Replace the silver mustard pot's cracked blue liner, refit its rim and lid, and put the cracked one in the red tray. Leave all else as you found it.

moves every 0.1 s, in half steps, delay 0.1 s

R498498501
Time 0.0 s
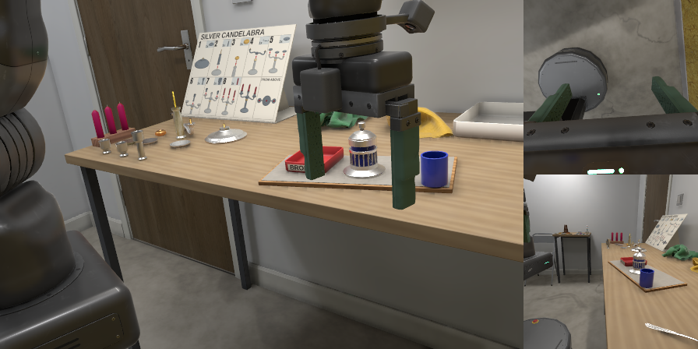C519 R519547361500600500557500418110e449432384

R499498507
R500500518
R501500539
R505498560
R507498579
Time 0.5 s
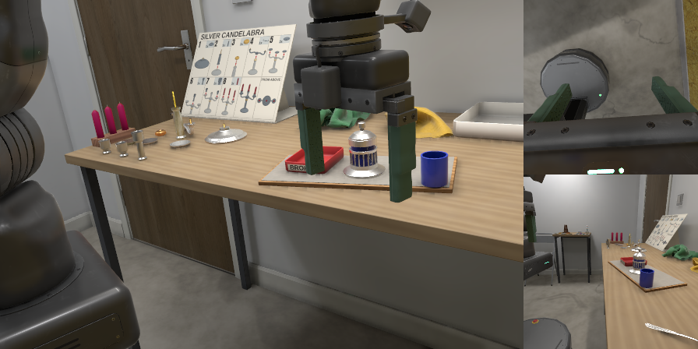C519 R519547367500600500557500418110e449432386

R509498591
R509500596
R509500596
R511498595
R511498595
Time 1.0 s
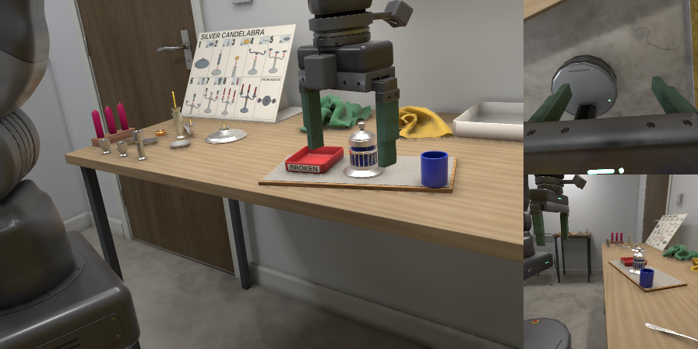C519 R523547394500600500557500418110e449432396

R509500596
R510498598
R509498596
R511500595
R511500595
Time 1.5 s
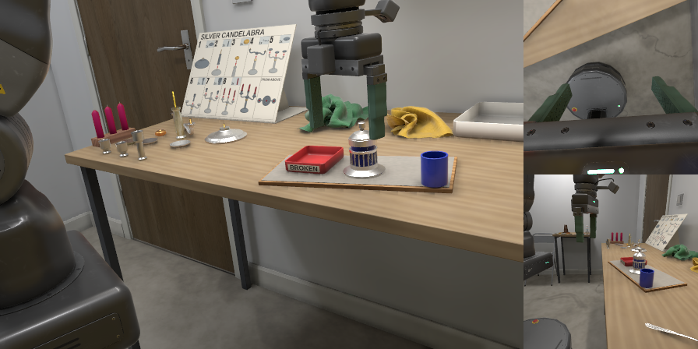C519 R526547420500600499557500418110e452434407

R509498596
R508498590
R507498579
R506498562
R502500541
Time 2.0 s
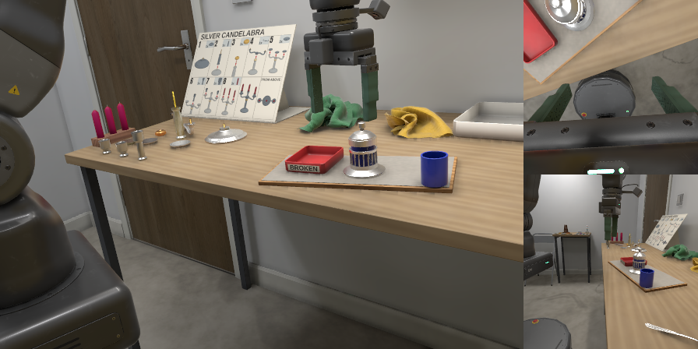C519 R528547443500600500557500418110e455438417

R501498520
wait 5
R497498499
hold
hold
R498500501500500500460
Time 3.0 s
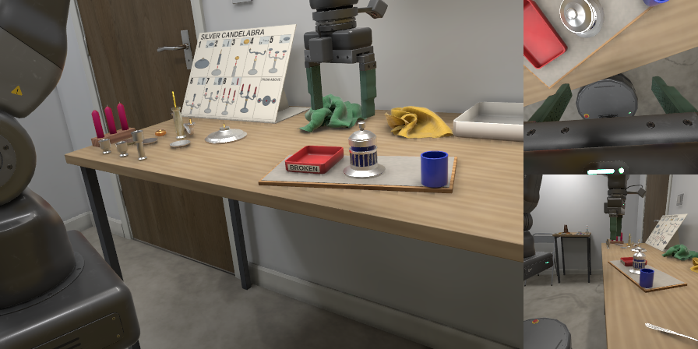C519 R529547445500600500557500418110e455439418

R504504509500500500460
R511510523500500500460
R525516548
R538518568499500498460
R542520577499500498460
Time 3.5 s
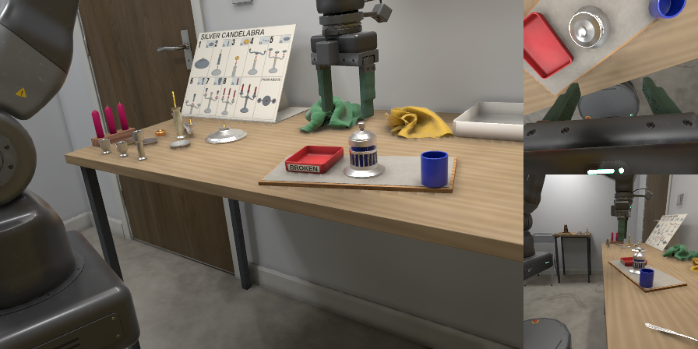C519 R533550453500600500557500418074e459442422

R538520575502500499464
R529516555502500499500
R517512534
R507506514
hold
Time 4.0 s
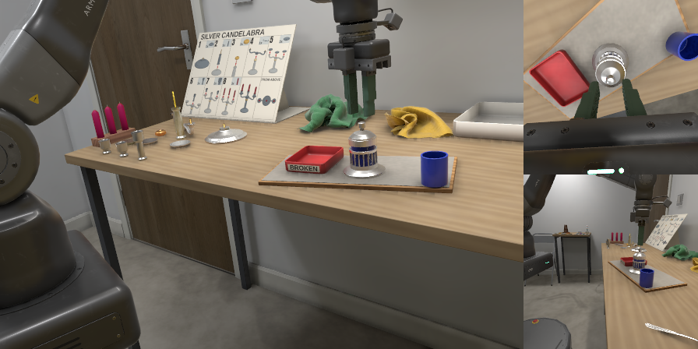C519 R541555468500600499557500418031e467452432

hold
hold
hold
R499508498
R498520496
R496526495
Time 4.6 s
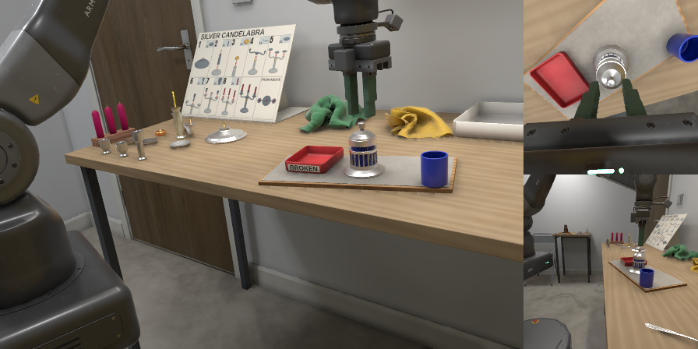C519 R541556468500600500557500418031e468453433

R496522497500500500479
R497514499
R499506498
R499502498
hold
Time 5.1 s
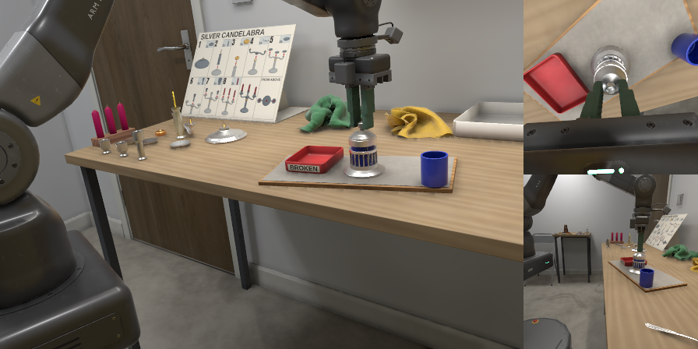C519 R541561468500600500557500418013e469454434

hold
R497498499500500500496
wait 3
R500486500
R499472498
R502456495
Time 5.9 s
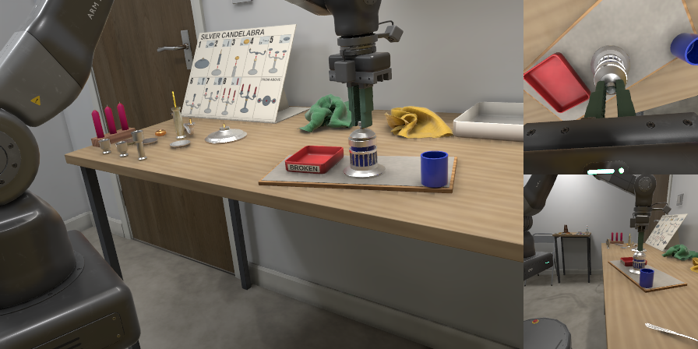C519 R541558468500600500557500418013e468453433

R508452489
R519466480
R527490473
R533514468
R536530465
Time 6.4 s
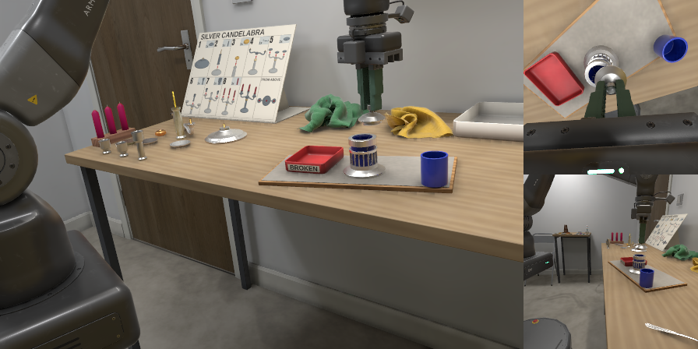C519 R546552463500600500557500418013e469452430

R534546464
R529556468
R521560479
R514560487
R504552494
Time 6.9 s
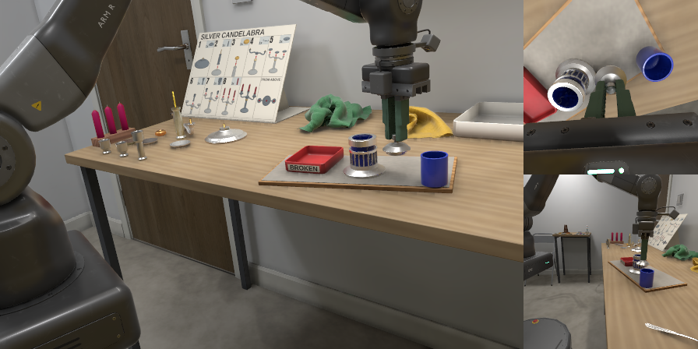C519 R554566456500600500557500418013e478459430

R499540498
R497522499
hold
hold
hold
hold
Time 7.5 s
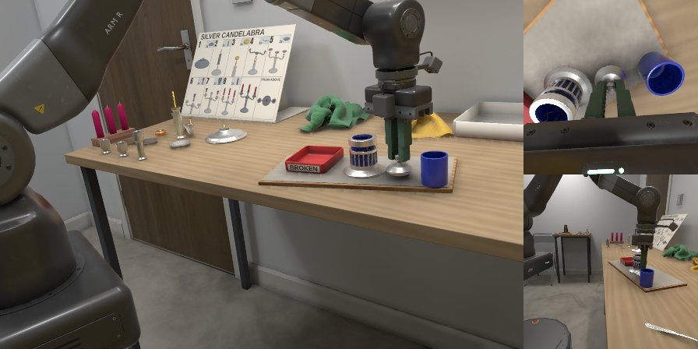C519 R554574455500600500557500418013e481463431

R498504501
R498510501
R498510501
R499506498500500500513
hold
hold
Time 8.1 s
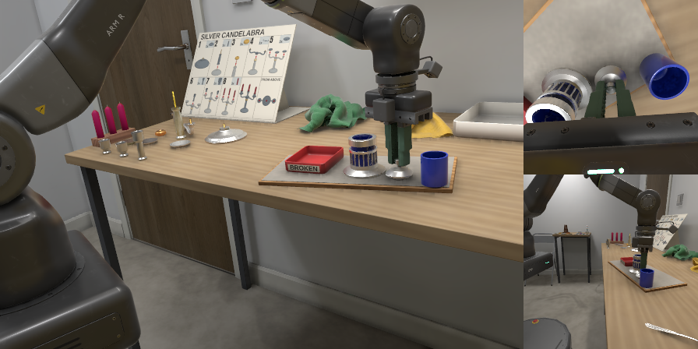C519 R554576455500600500557500418013e482464432

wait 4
R498498501
hold
hold
hold
R497478499
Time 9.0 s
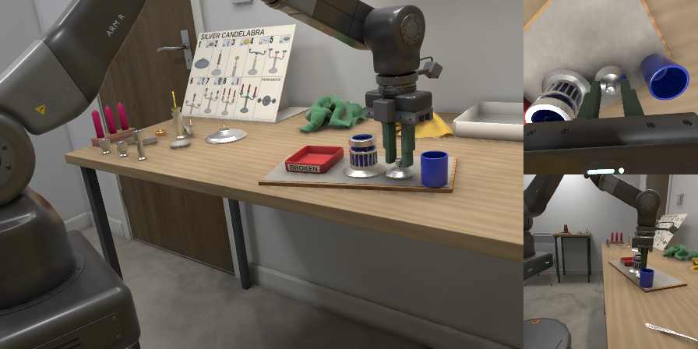C519 R554576455500600500557500418026e482464432

R497456499
R497432499
R496424502
R489434510
R477458520500500500538
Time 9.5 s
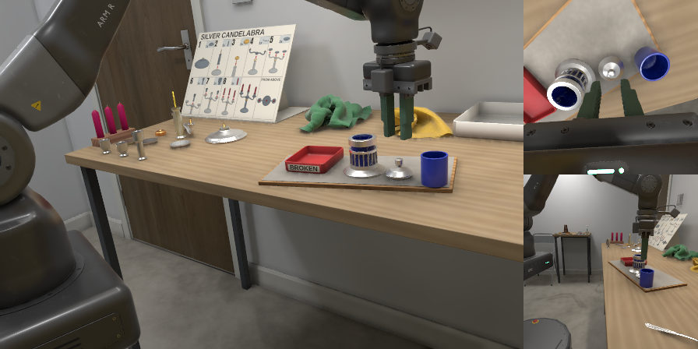C519 R554562456500600500557500418026e478459429

R454488542
R437508557
R444520549
R466522530
R484516512
